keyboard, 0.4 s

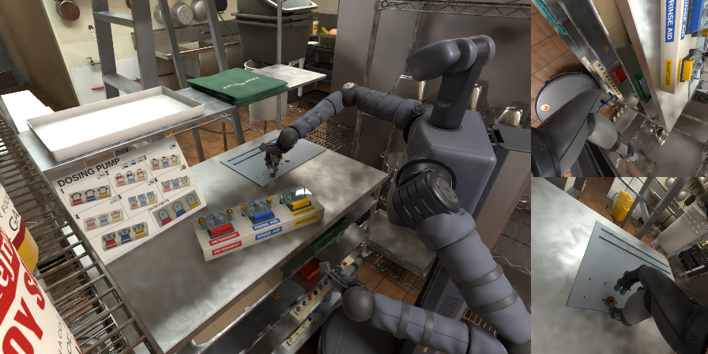R 22 720 1145, 0 100 0, -44 0 90, 30, tips 15 24 125, 23 70 125, 6 69 125, -10 40 66, -21 39 60. L 245 719 616, 52 5 85, 46 -86 -23, 96, tips 15 12 123, 21 -106 124, 4 -106 125, -13 -107 122, -28 -104 102. Base. Camera 771, -1 56 83, 100 1 0

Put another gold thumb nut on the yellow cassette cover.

R> d1 f20 w1
